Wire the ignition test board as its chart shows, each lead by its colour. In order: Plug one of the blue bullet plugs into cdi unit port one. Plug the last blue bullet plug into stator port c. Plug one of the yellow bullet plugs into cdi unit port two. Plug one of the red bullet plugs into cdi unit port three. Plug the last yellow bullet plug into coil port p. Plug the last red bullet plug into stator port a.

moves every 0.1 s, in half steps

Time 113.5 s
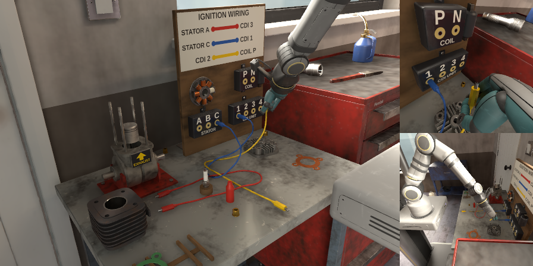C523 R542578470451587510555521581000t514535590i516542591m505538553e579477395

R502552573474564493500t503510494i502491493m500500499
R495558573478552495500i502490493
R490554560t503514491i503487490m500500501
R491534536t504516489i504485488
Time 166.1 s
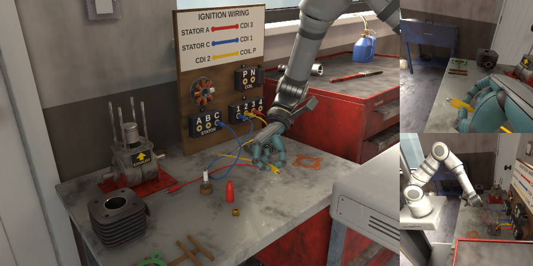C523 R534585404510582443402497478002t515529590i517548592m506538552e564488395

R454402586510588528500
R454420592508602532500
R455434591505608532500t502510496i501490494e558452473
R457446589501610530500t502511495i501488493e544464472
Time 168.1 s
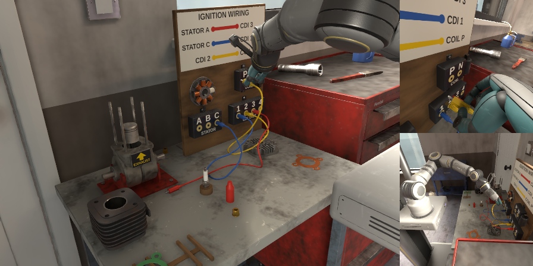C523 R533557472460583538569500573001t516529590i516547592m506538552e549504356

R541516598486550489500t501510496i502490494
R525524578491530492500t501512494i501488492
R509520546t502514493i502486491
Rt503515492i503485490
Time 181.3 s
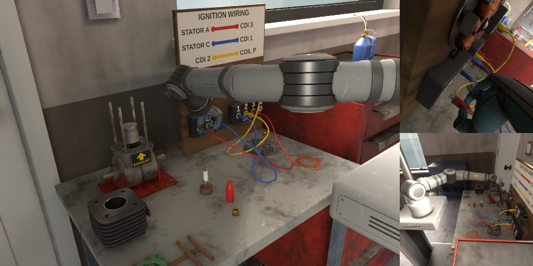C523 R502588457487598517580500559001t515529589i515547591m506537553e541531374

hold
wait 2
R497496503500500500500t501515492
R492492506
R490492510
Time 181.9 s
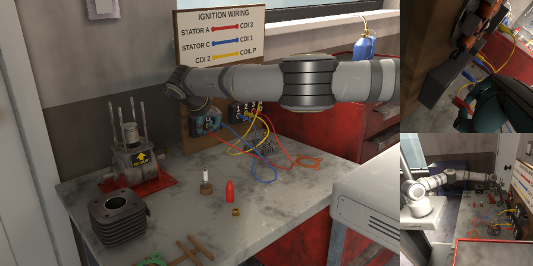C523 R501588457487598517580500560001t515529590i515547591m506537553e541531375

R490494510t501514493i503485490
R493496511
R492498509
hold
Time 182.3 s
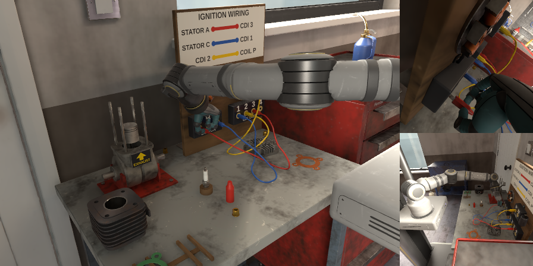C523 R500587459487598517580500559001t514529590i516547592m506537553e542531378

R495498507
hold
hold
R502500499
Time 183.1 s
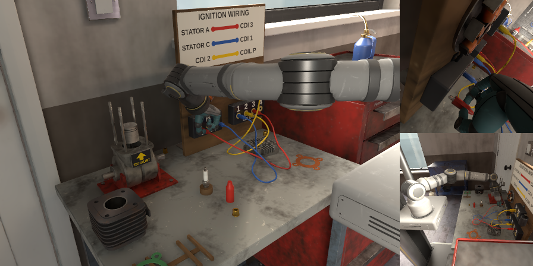C523 R501587458487598517580500560001t514529590i516547592m506537553e541531376

hold
hold
hold
R503500500499510498500
R503500503500518497500
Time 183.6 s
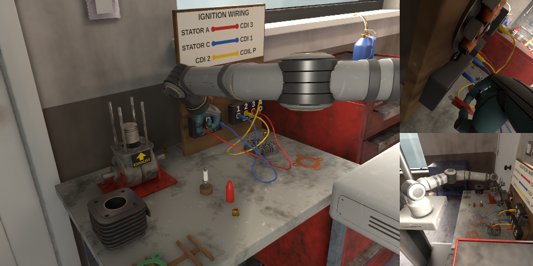C523 R501587458487598517581500559001t514529590i516547592m506537553e541531376

R499500506500518497500
R498500510
R495498509
R493498511t503514493
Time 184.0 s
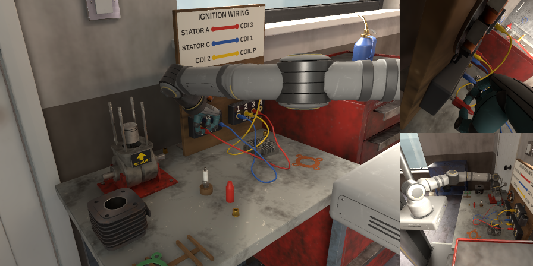C523 R500587459490598518585499553001t514529590i516547592m506537553e542533382

hold
hold
R499498506500500503500
hold
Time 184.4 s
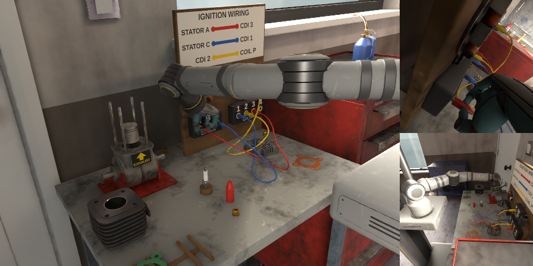C523 R500587459490598518585499552001t514529590i516547592m506537553e542533384

hold
R500498503
hold
R498498504t505520488i504481484
R495498507t505521487i505480483
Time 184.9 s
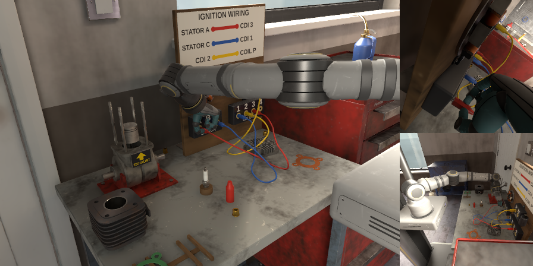C523 R500587459489598517585500552001t514529590i516547592m506537553e542533384

R493500511t505523486i505478482
R492500512
R491500515
R490498516
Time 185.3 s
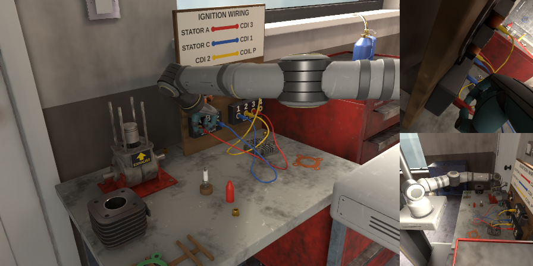C523 R499587460490598518585500552000t513530590i515548592m506537553e543533387

R488500517
R487500519
R489500514
Rt506522485
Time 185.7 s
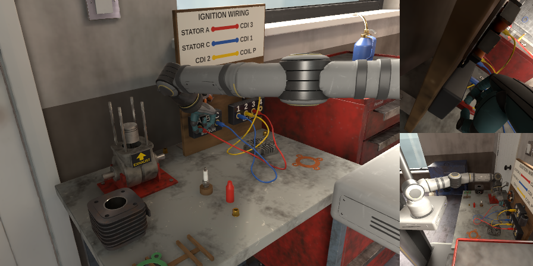C523 R498587461490598518585500552000t511531590i515548592m506537553e545534392

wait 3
R495502509
R495504509
hold
R496504508
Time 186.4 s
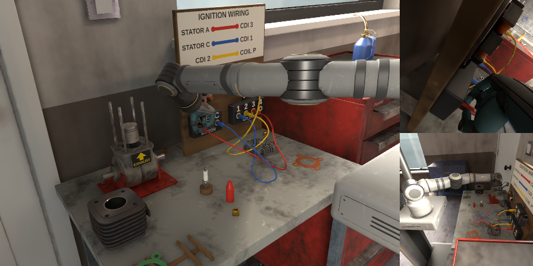C523 R497587462489598518586500552000t509531589i515548592m506537553e546535394

R501504504
R509502498
R511502494
hold
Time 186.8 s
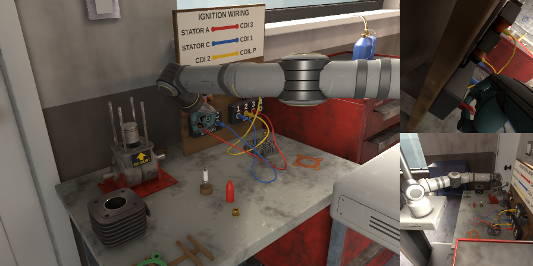C523 R498587461489598518585500552000t511530590i515548592m506537553e544534389

hold
hold
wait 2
R504500502t502512493i502487492
R503500503t499500500i500499500
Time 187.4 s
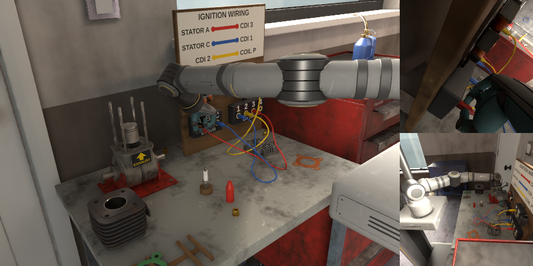C523 R498587461489598518585500553000t512530590i516547592m506537553e543533388

Rt500499500i500501500
R501500504t501499500i499502500
Rt501499500i499502500
Rt501498500i500502500
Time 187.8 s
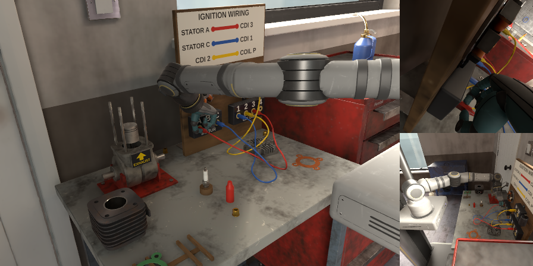C523 R498587461489598518585500552003t511528590i516549593m506537553e544533389

R501498502t501494501i499507499m500499503
Rt502493501i499506499m500499506
Rt502495500m500499507
Rt502500500
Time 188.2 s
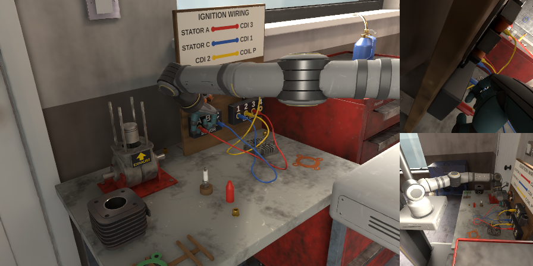C523 R498587461489598518585500552012t513521591i514555592m506536558e544533389

R503492500m499500504
R503482497t501503500
R508468491
R513454481t500497500i500503500
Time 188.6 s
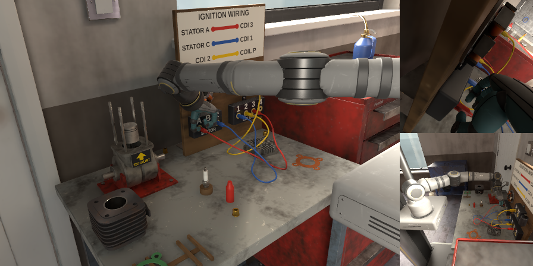C523 R499585461489598518585500552010t515523591i514556592m505536562e543532387

R527438463501492502500t499491500i499508500e486460400
R543424445505484503500t499490500i499509500m500500501e490450358
R556414426507462505500e507434319
R569406413507442505500e536416306
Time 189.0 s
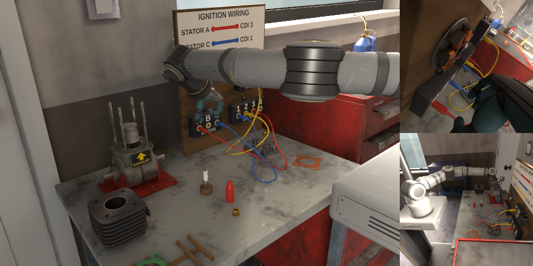C523 R503575454486597518581501559023t514514591i513564592m505536562e541525368

R576406410503432500500
R576410410497436493500
R566426423494454489500
R552442440495474491500
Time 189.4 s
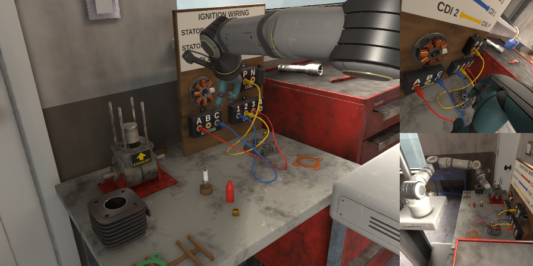C523 R514560439481597513556500583025t514513591i513565592m505536562e551509343

R534462462
hold
R508492494
hold
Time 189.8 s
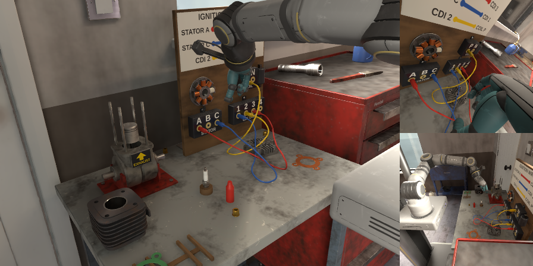C523 R518555434482598511552500585025t514513591i513565592m505536562e556506338

hold
hold
hold
hold
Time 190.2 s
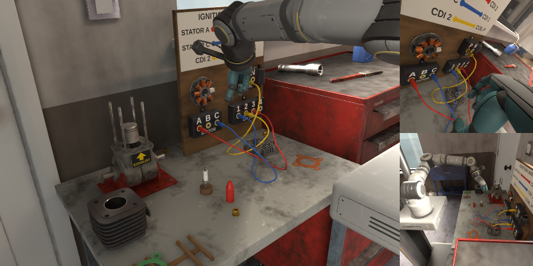C523 R518555434483598511552500585025t514513591i513565592m505536562e556506338

hold
hold
hold
hold
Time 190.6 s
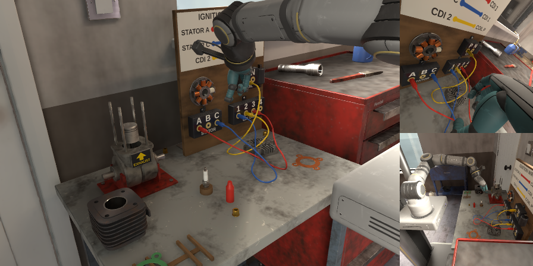C523 R518555434483598511552500585025t514513591i513565592m505536562e556506338

done
